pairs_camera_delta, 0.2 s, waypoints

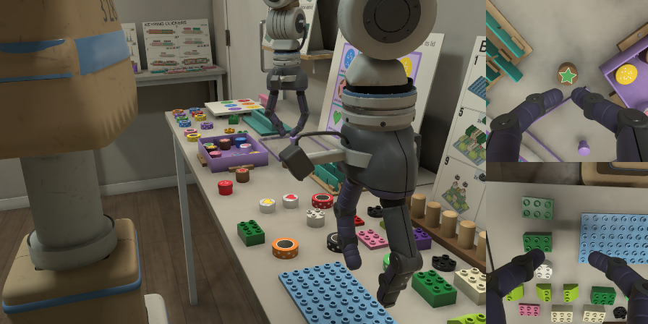R 121 105 426, 5 94 33, -26 -31 91, 43, tips 0 -30 146, 0 29 146. L 103 -72 1023, 5 94 33, -93 -7 35, 7, tips 0 12 146, 0 -12 147. Base. Camera 363, -5 -94 -33

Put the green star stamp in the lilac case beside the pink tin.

R: position x=+0 y=+0 z=+0 rotation rx=+0.0 ry=+0.0 rz=-0.1 grip=+1 thumb thumb_x=+0 thumb_y=+1 thumb_z=-1 index index_x=+0 index_y=+0 index_z=+0 | L: position x=+0 y=+0 z=+0 grip=+1 thumb thumb_x=+0 thumb_y=+0 thumb_z=+0 index index_x=+0 index_y=+0 index_z=+0
